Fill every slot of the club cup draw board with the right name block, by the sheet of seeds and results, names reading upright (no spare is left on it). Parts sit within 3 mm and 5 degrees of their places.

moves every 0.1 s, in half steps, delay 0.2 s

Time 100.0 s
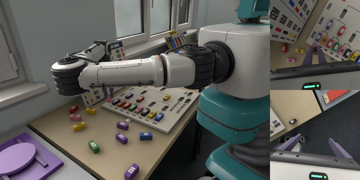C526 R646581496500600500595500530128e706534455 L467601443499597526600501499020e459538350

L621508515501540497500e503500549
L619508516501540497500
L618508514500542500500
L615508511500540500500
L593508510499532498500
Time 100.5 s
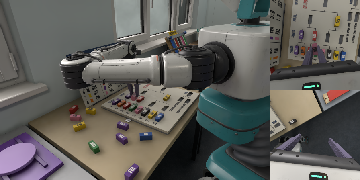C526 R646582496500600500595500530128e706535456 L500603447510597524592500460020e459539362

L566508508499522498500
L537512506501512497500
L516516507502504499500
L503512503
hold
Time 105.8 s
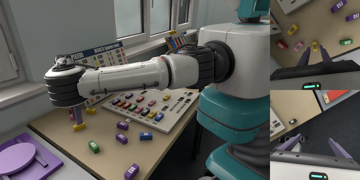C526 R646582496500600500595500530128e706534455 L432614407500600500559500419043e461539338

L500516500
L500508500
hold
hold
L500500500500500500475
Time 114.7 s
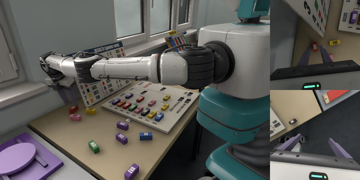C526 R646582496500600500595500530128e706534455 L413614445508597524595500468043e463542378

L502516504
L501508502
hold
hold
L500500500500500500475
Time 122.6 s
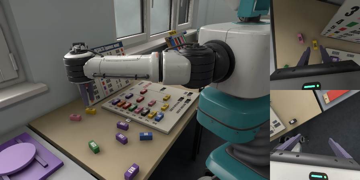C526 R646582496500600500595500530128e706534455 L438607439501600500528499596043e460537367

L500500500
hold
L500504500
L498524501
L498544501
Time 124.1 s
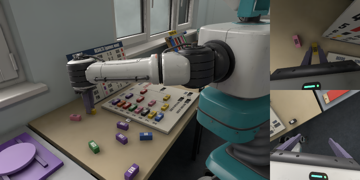C526 R646582496500600500595500530128e706534455 L438620439500600500529500596020e461542368

L500500500
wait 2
L500468500e498480496
L503436503500502500500
L525426514500512500500
L550438527498526501500
L576460542498540501500
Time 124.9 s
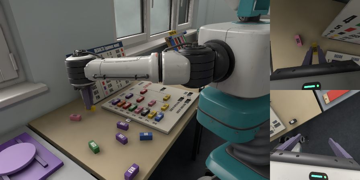C526 R646581496500600500595500530128e706533455 L438613439500600501530500596020e460539368

L595482552500550500500
Re500502500 L603492555499556498500e513492547
L603492557499556498500
L603492557500554500500
L605494554500554500500
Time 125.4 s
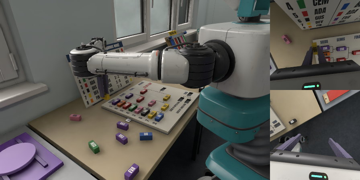C526 R646582496500600500595500530128e706534455 L459603451500600500564500577020e462535376

L603498555501554497500
Re500502500 L603500555501554497500e536496567
L603500555500554500500e543492569
L603500557500554500500e550498570
L602502558502554499500e555504570
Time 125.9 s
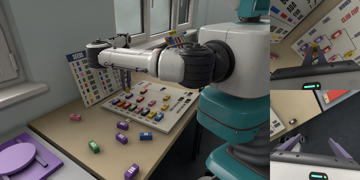C526 R646582496500600500595500530128e706534455 L487602466500600500594500535020e470535393

L602504558502554499500e562504567
L603508555502554499500e569506567
L603510555500554500500e578506563
L603510555500556500500e588504561
L600508554502554499500e594506554
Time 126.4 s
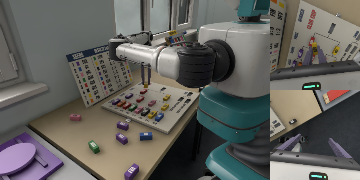C526 R646582496500600500595500530128e706533455 L516603482500600500599500483020e487535413

L581506545503542501500e581504540
L557508533503530501500e559500523
L529512518502516499500e532508510
L509514507e513512505
L501512502e499502498
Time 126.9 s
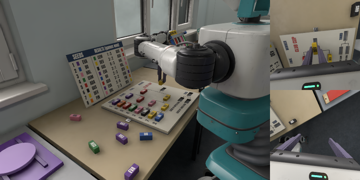C526 R646582496500600500595500530128e706534455 L538605494499600499583500445020e510536426

Le497502497
hold
L500498500500500500500
L500502500
L500516500
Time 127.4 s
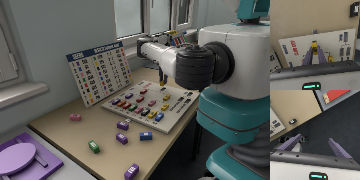C526 R646582496500600500595500530128e706535456 L541608496500600500581500441020e512538427

L501532502
L501532502
L500524500
L500520500
L500518500
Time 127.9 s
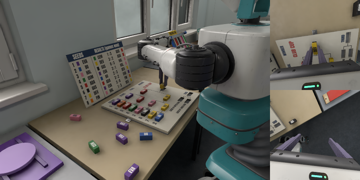C526 R646582496500600500595500530128e706535456 L541613496500600500581500441020e512541427

L500516500
L500514500
L500508500
hold
hold
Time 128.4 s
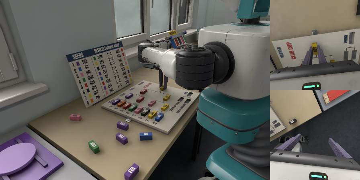C526 R646582496500600500595500530128e706535456 L541618496500600500581500441020e513543427

L500500500500500500510
L500500500500500500508
hold
hold
hold
hold
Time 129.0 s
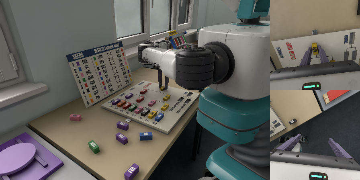C526 R646582496500600500595500530128e706535456 L541618496500600500581500441030e513544427

L500486500
L500462500
L492448486500494500515
L480446461500484500500e439466478
L463456431500474500500e407470458
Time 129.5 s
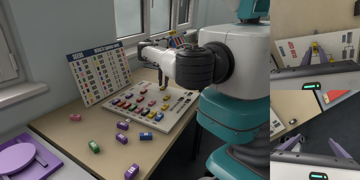C526 R646582496500600500595500530128e706535456 L541614496500600500581500441028e512542427

L449474407499466498500e391482441
L443488392497462499500
L440492386497460499500
L440492386497458499500
L440494386497458499500
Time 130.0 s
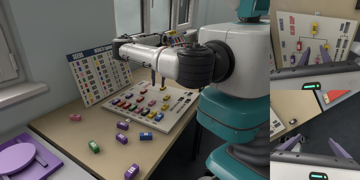C526 R646582496500600500595500530128e706534455 L529604473500600501594501467043e488536414

L440498386497458499500e431492401
L440500386497458499500
L440500386497458499500
L440502386496458500500
L440504386496458500500
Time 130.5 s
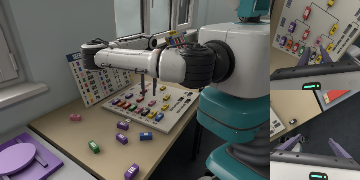C526 R646582496500600500595500530128e706534455 L513603442500600502600500506043e466535386

L440506386498458501500
L438508387498458501500
L438508387497458499500
L441510388497458499500
L441510388498460501500
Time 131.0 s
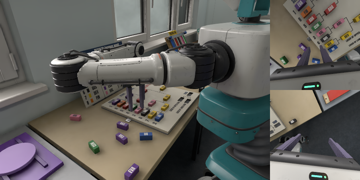C526 R646582496500600500595500530128e706534455 L496604412500600501590500544043e459536350

L448510400498464501500
L460508424498472501500
L472510453498482501500
L487514484
L496514500
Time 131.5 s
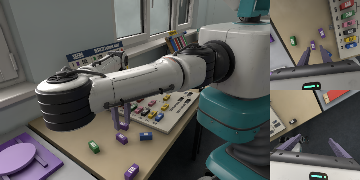C526 R646581496500600500595500530128e706534455 L483606386500600501571499570043e470535313

L499508503
hold
hold
L499524498
L497546499497502499500
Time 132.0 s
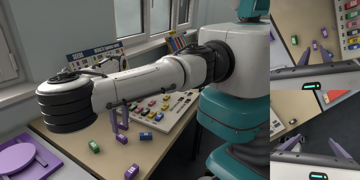C526 R646582496500600500595500530128e706534455 L482609385500600500570500571043e472535311

L498546501
L501538502500500500482
L502526499
L500516500
hold
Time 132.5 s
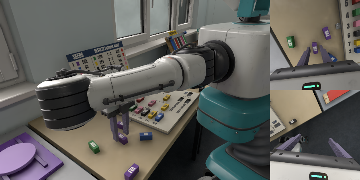C526 R646582496500600500595500530128e706534455 L482619385500600499570500571039e470535313

L500502500
L500500500500500500475
hold
hold
hold
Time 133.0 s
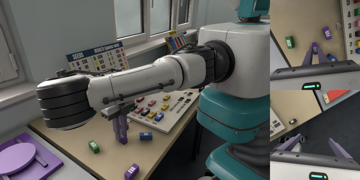C526 R646582496500600500595500530128e706534455 L482620385500600499570500571020e470535313

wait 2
L500468500e504502490
L503436503500502500500e504502490
L521428519500510500500e493502514
L543436541500522500500
L565458564500534500500
L582480579500542500500e449498629
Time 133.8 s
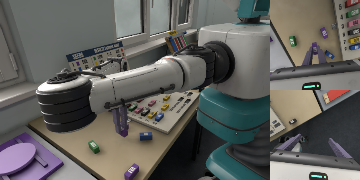C526 R646581496500600500595500530128e706534455 L484609387500600500573500569020e470536313

Re501496497 L589490585499546498500e459492649
L589492585499546498500e475494655
L589494585502546499500e494496654
L591496586502546499500e510492651
L591498586501546497500
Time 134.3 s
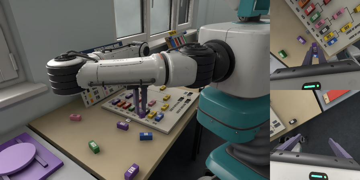C526 R646582496500600500595500530128e706534455 L505603408499600499593501536020e459535349

L590500586501546497500
L589502585502546499500
L591504584502546499500
L591506586501546497500
L590508586501546497500e578502595
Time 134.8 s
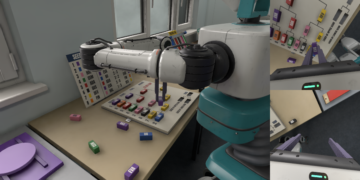C526 R646581496500600500595500530128e706534455 L529602431499600499600501493020e468534389

L588510587504546498500e583502585
L586512583504546498500e584506573
L571512568502536499500
L548510549502526499500
L525512529504514498500
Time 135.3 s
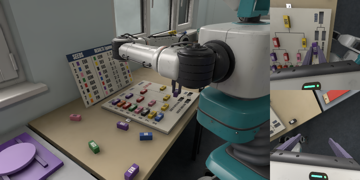C526 R646582496500600500595500530128e706534455 L554605454500600499587500451020e490535416

L507516512
L499512503
hold
L500500500
hold
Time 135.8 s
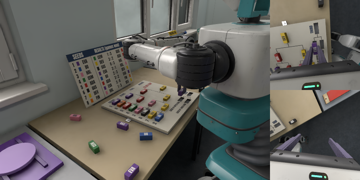C526 R646582496500600500595500530128e706534455 L561608461500600500581500441020e498538420

L500502500
L499516498
L498532496
L499532498
L500524500
L500520500
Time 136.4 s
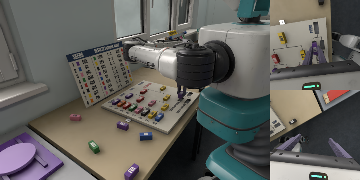C526 R646582496500600500595500530128e706534455 L561612461500600500581500441020e498540420

L500518500
L500516500
L500514500
L500508500
L500504500
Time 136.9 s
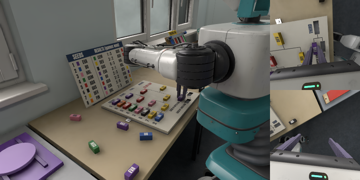C526 R646582496500600500595500530128e706534455 L561617461500600500581500441020e498543420

hold
hold
L500500500500500500510
L500500500500500500508
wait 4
L500486500
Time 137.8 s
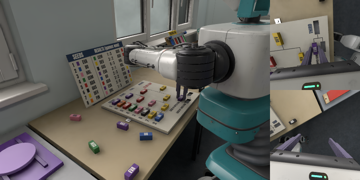C526 R646582496500600500595500530128e706534455 L561618461500600500581500441028e498543420

L500462500
L485446495500502500515e484466493
L459444491500508500500e466466481
L430456483500516500500e444472465
L403476475498524501500
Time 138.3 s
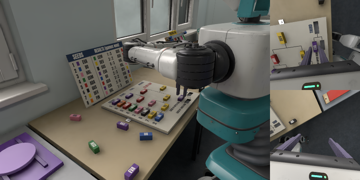C526 R646582496500600500595500530128e706534455 L560611461500600500580500441028e497539420

L389488472497528499500
L385492472499528498500
L385494472500526500500
L386494471499526503500
L386496471499528503500e450492421
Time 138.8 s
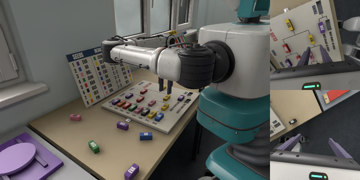C526 R646582496500600500595500530128e706534455 L534604454501600500566500425043e477536403

L386496471498528501500e459490422
L385496472498528501500e463496420
L385498472500528500500e471500425
L385498474501526502500
L385502472499526503500
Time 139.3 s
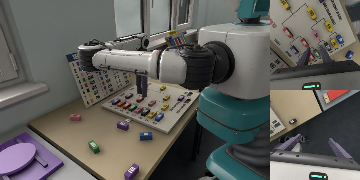C526 R646582496500600500595500530128e706534455 L502603446501600500544499410043e464535381

L386502471499528503500
L386502471500528500500
L387504473500528500500
L385506474501528502500e495498467
L385506474501528502500e496498476
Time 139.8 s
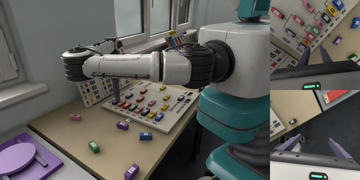C526 R646582496500600500595500530128e706534455 L471603438501600500520499402043e460536364

L385506472501528502500e498500484
L386508471501528502500e499502492
L386508471501528502500e498500505
L399508475499526503500
L421504483499520503500
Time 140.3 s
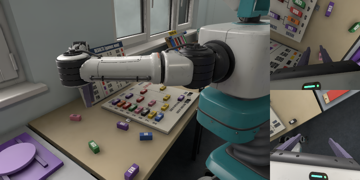C526 R646582496500600500595500530128e706534455 L439605430501600500494500400043e459536358

L452508489501512502500
L485514495
L502514499
L503508501
hold
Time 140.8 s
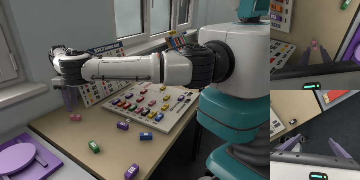C526 R646582496500600500595500530128e706534455 L421607425501600500479500402043e459537361

hold
hold
L501522502500502500500
L502546504
L501548502
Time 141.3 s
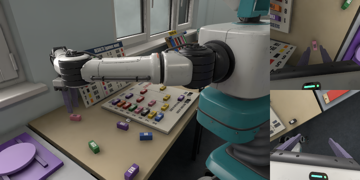C526 R646582496500600500595500530128e706534455 L422609425500600500479500402043e459537360

L500538500500500500482
L500526500
L500516500
L500508500
hold
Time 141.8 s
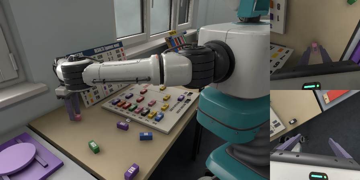C526 R646582496500600500595500530128e706534455 L422619426500600500478500402031e460541362

hold
L500500500500500500475
hold
hold
hold
